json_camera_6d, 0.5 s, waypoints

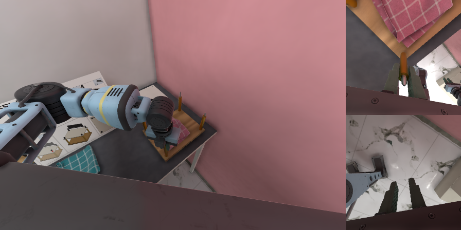R 313 665 599, 1 64 77, 99 11 -10, 22. L -32 128 504, 1 65 76, 96 21 -19, 17. Base. Head 8 50. Camera 1389, 0 -64 -77
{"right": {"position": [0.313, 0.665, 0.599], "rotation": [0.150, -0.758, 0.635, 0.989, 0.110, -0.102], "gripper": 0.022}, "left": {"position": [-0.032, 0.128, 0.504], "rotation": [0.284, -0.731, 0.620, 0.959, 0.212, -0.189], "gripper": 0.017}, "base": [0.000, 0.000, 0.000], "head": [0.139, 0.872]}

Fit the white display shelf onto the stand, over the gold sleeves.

{"right": {"position": [0.312, 0.666, 0.599], "rotation": [0.150, -0.757, 0.636, 0.989, 0.110, -0.102], "gripper": 0.022}, "left": {"position": [-0.033, 0.131, 0.508], "rotation": [0.283, -0.731, 0.622, 0.959, 0.212, -0.188], "gripper": 0.036}, "base": [0.000, 0.000, 0.000], "head": [0.139, 0.870]}
